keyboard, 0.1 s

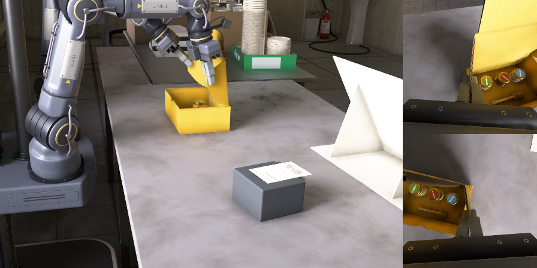R 35 364 1450, 23 97 11, 55 -4 -84, 2. L -33 367 1694, 70 71 -2, -7 4 -100, 2. Base. Camera 532, 1 35 94, 100 -2 0

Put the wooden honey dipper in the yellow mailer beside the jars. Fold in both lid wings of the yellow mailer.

R> a4 f3 w3 i1 e4 l2 x2 L> a3 f3 s4 q5 l2 x2
